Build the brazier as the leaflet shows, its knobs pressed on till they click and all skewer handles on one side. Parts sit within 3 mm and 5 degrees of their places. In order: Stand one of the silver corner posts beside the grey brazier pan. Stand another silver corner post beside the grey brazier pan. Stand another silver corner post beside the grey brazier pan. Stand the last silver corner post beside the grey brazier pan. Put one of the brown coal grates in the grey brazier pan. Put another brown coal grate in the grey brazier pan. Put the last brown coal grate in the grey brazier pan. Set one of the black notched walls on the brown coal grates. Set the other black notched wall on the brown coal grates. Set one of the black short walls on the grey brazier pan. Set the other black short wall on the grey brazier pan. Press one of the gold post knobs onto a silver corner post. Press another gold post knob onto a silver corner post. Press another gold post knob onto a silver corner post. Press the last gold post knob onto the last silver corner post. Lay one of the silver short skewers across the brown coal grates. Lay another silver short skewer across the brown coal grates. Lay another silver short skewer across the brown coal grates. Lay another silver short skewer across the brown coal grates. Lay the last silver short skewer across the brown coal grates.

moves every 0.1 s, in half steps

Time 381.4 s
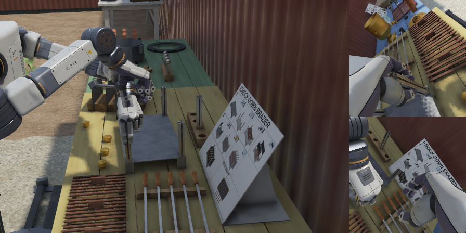C524 R469614538500600500585500553036t515521624i524572625m506572625r490540566l479539560e396594468 L458655559503600497477504597015t515468624i524439626m506438625r489457556l478458551e421622658

L498510501
L498508501
L500504500
L500500500
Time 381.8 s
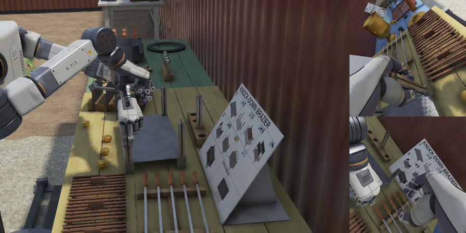C524 R469614538500600500585500553036t515521624i524572625m506572625r490540566l479539560e396594468 L458657559503600497477504597015t515468624i524439626m506438625r489457556l478458551e420624658

hold
hold
L500496500t502485495i498508497m500507497
L500498500t501494499i499503499m500503499
Lt500501500i500499500m500499500
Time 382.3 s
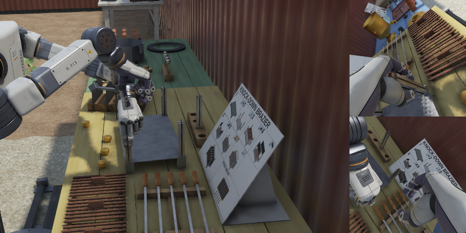C524 R469614538500600500585500553036t515521624i524572625m506572625r490540566l479539560e396594468 L458657559503600497477504597016t515469625i524439626m507438626r489457556l478458551e420624658

Lt500503500i500497500m500497500
Lt500504500i500495500m500495500
Lt500510499i500488499m500489499r500500503l500500502
Lt500508500i500491500m500491500r500500504l501502505
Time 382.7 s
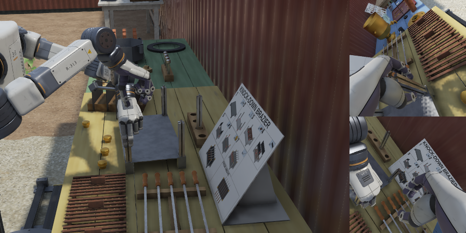C524 R469614538500600500585500553036t515521624i524572625m506572625r490540566l479539560e396594468 L458657559504600497477504597031t515476624i524430625m507430625r489457558l478458552e420623658

Li500495500m500495500r500502507l500501503
Lr500501503l501502505
Lr501502504
L500492500r500501503
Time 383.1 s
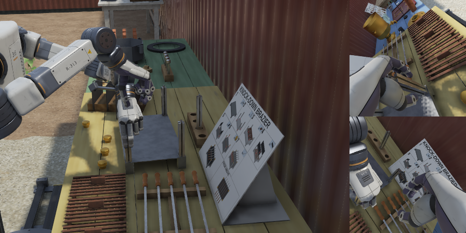C524 R469614538500600500585500553036t515521624i524572625m506572625r490540566l479539560e396594468 L458657559503600497477504597037t515479625i524428625m507427625r490459563l478461558e420623658

L500480500r500501503l500500502
L500460500t500499500r500500502
L500440500
L501430502500498500500l501500501
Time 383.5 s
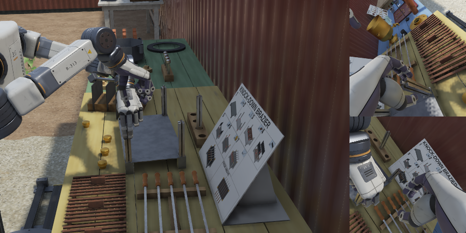C524 R469614538500600500585500553036t515521624i524572625m506572625r490540566l479539560e396594468 L458647559504600497477504597036t515479625i524428625m507427625r490460566l478461559e422620658

L502430503
L513440513500492500500
L526456529500482500500
L540472544501474502500
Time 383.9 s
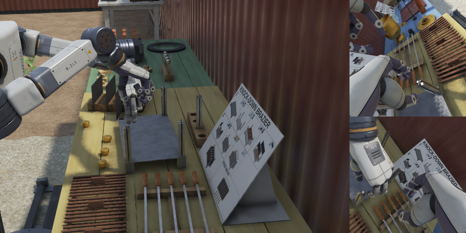C524 R469614538500600500585500553036t515521624i524572625m506572625r490540566l479539560e396594468 L462636563504600497468504595036t515479625i524428625m507427625r490459566l479461560e423613659

L550482554501468502500
L555486558501464502500e500482535
L556490560500462500500e500482535
L554492561500462500500
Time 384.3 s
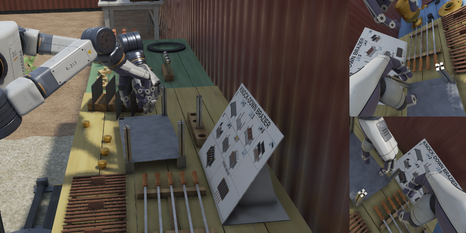C524 R469614538500600500585500553036t515521624i524572625m506572625r490540566l479539560e396594468 L472633574503600498448503585036t515479625i524428625m507427625r490459566l479461560e423610666

L554494561501462502500
L556496560501462502500
L555496558500464500500
L555498558500464500500
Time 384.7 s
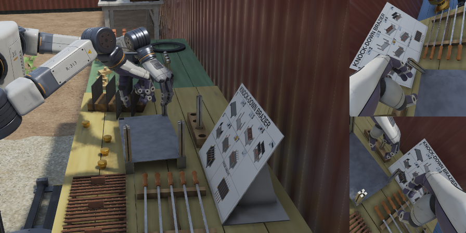C524 R469614538500600500585500553036t515521624i524572625m506572625r490540566l479539560e396594468 L484632587503600499427502568036t515479625i524428625m507427625r490459566l479461560e423608671

L554498561501464502500
L554500561501464502500
L556500560500462500500
L556500560500462500500
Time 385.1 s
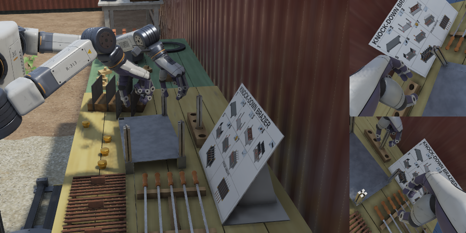C524 R469614538500600500585500553036t515521624i524572625m506572625r490540566l479539560e396594468 L495632599502600500411502546036t515479625i524428625m507427625r490459566l479461560e423606673

L553500559500464500500
L553502559501464502500
L556502560501462502500e504480491
L555504558500462500500
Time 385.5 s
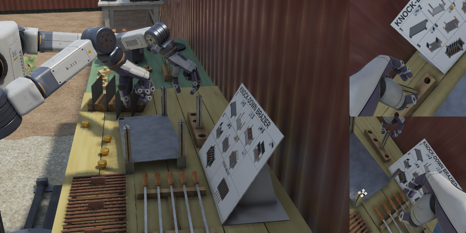C524 R469614538500600500585500553036t515521624i524572625m506572625r490540566l479539560e396594468 L509632614500600500401500516036t515479625i524428625m507427625r490459566l479461560e423603672

L555506558500464500500
L550508554500468500500
L543510546502470499500
L532514535502478499500
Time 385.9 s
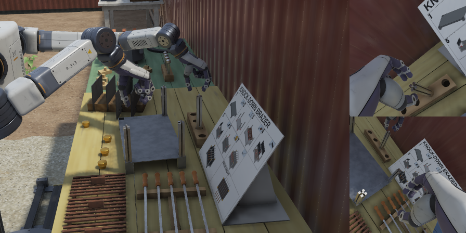C524 R469614538500600500585500553036t515521624i524572625m506572625r490540566l479539560e396594468 L518634624500600500400500495036t515479625i524428625m507427625r490459566l479461560e425601667

L518514519500486500500
L509512511
hold
hold
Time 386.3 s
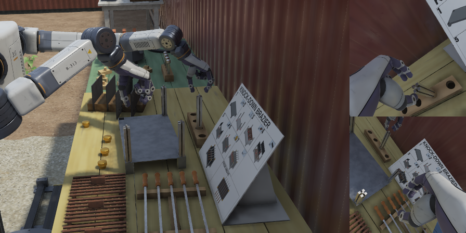C524 R469614538500600500585500553036t515521624i524572625m506572625r490540566l479539560e396594468 L520636626500600500401500489036t515479625i524428625m507427625r490459566l479461560e425601665

L500500500
hold
L500508500
L502520499
L502540499502498499500
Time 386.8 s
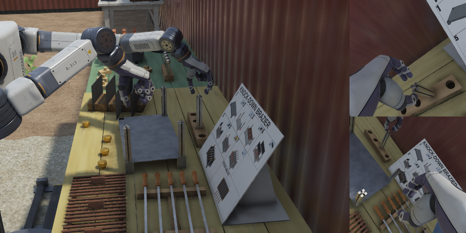C524 R469614538500600500585500553036t515521624i524572625m506572625r490540566l479539560e396594468 L521639626500600500401500489036t515479625i524428625m507427625r490459566l479461560e425602665

L501560497
L499568498
L500568500t500498500i500502500m500501500
L501552502t500494500i500505500m500505500
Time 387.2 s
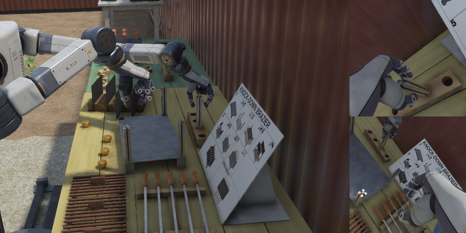C524 R469614538500600500585500553036t515521624i524572625m506572625r490540566l479539560e396594468 L521653626500600501401500488034t515478625i524429626m507428625r490459566l479461560e424609664

L500534500i500505500e497510499
L500518500t500495500i500505500m500505500
Lt500495500i500506500m500505500
Lt500495500i500505500m500505500
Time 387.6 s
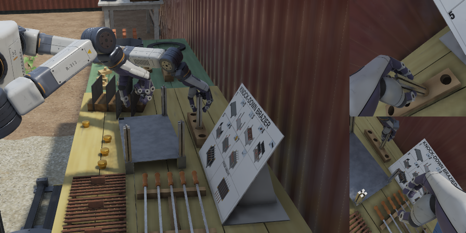C524 R469614538500600500585500553036t515521624i524572625m506572625r490540566l479539560e396594468 L521656626500600501401500488021t515471625i524436626m507434625r490459566l479461560e423610664

Lt500495500i500506500m500505500
Lt500501500i500506500m500505500
L500500500i500501500m500506500
Lt501492498i499503499m500502499l500500499
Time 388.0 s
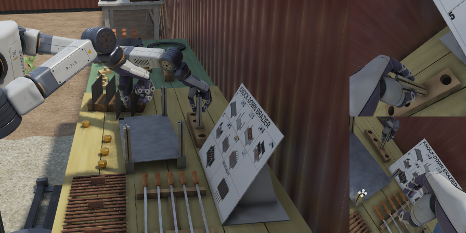C524 R469614538500600500585500553036t515521624i524572625m506572625r490540566l479539560e396594468 L521656626500600501401500488018t515472625i524439626m507440626r490459566l479461560e423610664

Lt502482495i499504498m499503498r500500497l500500497
Rt500501500i500498500m500499500 Lt502477493i499509497m499505497
R498504497500498500500t500505500i500495500m500495500 L500494500i499510496m499508496r500500497
R494512494500494500500i500495500 L500484500t502481494i498511496m500509496r500500497l501499498
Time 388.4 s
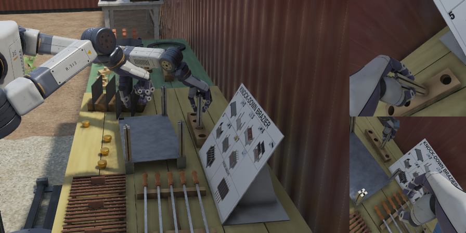C524 R469614538500600500584500554034t515523624i524571625m506571625r490540566l479539560e396594468 L521656626500600501401500488015t515468624i524439626m506438626r490460563l479461557e423610664

R490528487500488500500t500505500i500496500m500495500 L500466500l501499498
R484540481500482500500t500505499i499497499m500498499 L500448500r500500497l501499498
R477552472500476500500t500499500i500499500m499500500 L491446501502502499500r500500497l500500498
R471560466500470500500t500506498i499496499m500497499r500500499l500500499 L483454503502508499500
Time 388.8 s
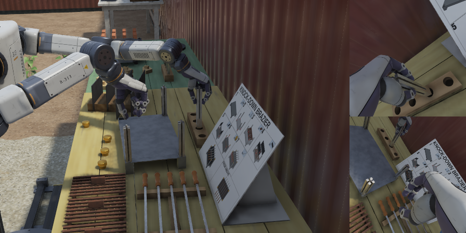C524 R465624533500600500575500566024t515527624i524566625m506567625r490540566l479539560e390595464 L520647626501600501401501489015t515468624i523439625m507438625r490460559l479460554e424607666

R467562464500466500500t500499500i500501500m500501500r500501500l500501500 L468470509500516500500r500499497l500500498
R467560464500466500500t500507498i500498499m500497499r500501499l500500499 L454480513500524500500
R468560461500464500500t501512498i500495499m500495499r500500497l501500497 L440488517500530500500e474514582
R468556461500464500500t501516496i499493498m500493498r500500497l501500497 L434488518501536497500r499499499l500499498e469514585
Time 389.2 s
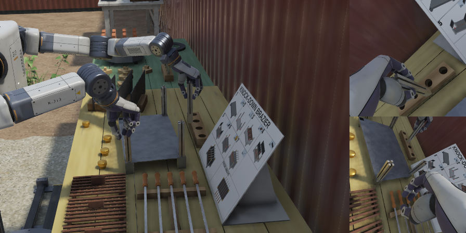C524 R459637525500600500556500583011t516537622i523562624m506562624r490540564l479539558e380596461 L510643629502600501400502508015t515468624i523439625m507438625r490459557l479460552e421609679

R468554461500464500500i499494498m500494498r500500497 L430492518502538499500e464514581
R466552462500464500500t499488503i500506502m500505502r500500502l500500502 L430494518500538500500e461512576
R467552459500464500500r500500502l500500502 L430494518500538500500r500499499
R467550459500462500500i501507502 L430494518500538500500
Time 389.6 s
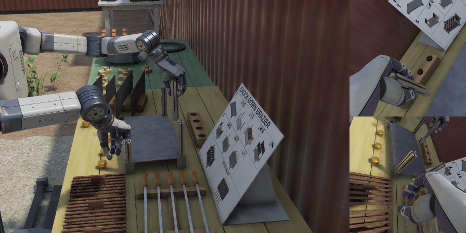C524 R452648517500600500533500595020t515531624i523565625m506565625r490540564l479539558e374595459 L495643633503600502406503535015t515468624i523439625m507438625r490458556l478459551e413612696

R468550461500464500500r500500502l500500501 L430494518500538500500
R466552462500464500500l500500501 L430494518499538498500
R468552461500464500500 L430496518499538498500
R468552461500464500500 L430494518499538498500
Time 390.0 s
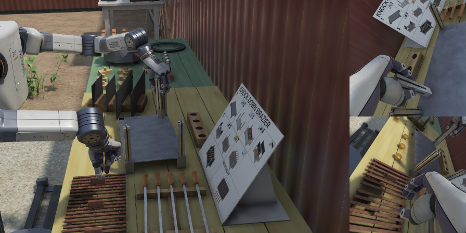C524 R445659509500600500507500600024t515527624i524567625m506566625r490540566l479539559e372595459 L480642637505600501419504559015t515468624i523439625m507438625r490457556l478459551e403614708

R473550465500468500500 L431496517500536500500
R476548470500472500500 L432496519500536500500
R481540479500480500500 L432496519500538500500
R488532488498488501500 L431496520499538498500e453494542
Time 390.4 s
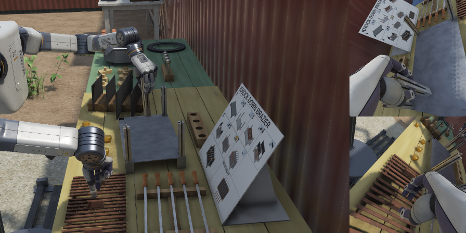C524 R440667504500600501490499599024t515527624i524567625m506566625r490540566l479539559e372596459 L468642641506600500435504576015t515468624i523439625m507438625r490457556l478459551e394615717

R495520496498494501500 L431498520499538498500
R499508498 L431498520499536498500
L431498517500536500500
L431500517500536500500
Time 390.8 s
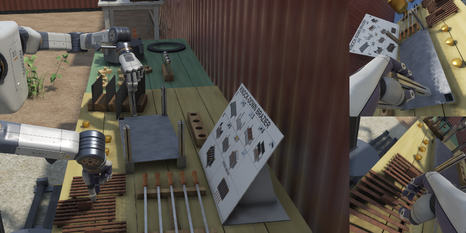C524 R440670503500600500487500599024t515527624i524567625m506566625r490540566l479539559e373597459 L451642645508600498461505592015t515468624i523439625m507438625r490457556l478459551e384614724

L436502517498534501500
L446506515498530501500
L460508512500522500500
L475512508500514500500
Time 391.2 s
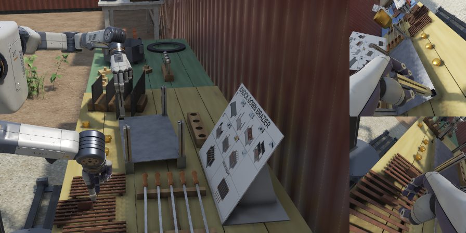C524 R440670503500600500487500599024t515527624i524567625m506566625r490540566l479539559e373597459 L441644648507600496480506598015t515468624i523439625m507438625r490457556l478459551e377614728

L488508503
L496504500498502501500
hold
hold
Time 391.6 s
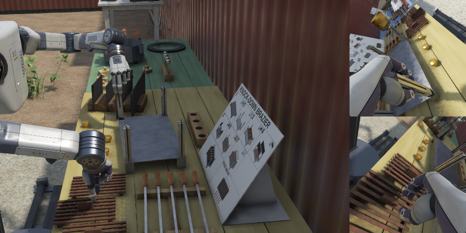C524 R440670503500600500487500599024t515527624i524567625m506566625r490540566l479539559e373597459 L440645649507600495481507598015t515468624i523439625m507438625r490457556l478459551e376615729

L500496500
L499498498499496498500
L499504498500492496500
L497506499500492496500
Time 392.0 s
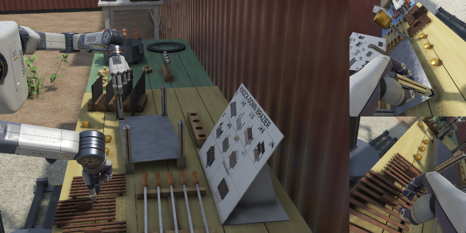C524 R440670503500600500487500599024t515527624i524567625m506566625r490540566l479539559e373597459 L440646648509599495478507597015t515468624i523439625m507438625r490457556l478459551e375615729

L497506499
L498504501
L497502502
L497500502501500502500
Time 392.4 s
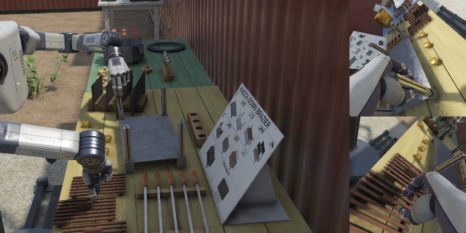C524 R440670503500600500487500599024t515527624i524567625m506566625r490540566l479539559e373597459 L439647649509599495477507597015t515468624i523439625m507438625r490457556l478459551e373615729

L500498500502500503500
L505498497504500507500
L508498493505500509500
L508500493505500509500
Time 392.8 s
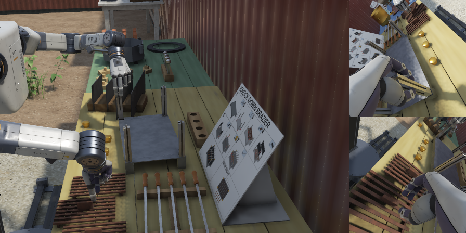C524 R440670503500600500487500599024t515527624i524567625m506566625r490540566l479539559e373597459 L440647648504600497477504597015t515468624i523439625m507438625r490457556l478459551e376615728

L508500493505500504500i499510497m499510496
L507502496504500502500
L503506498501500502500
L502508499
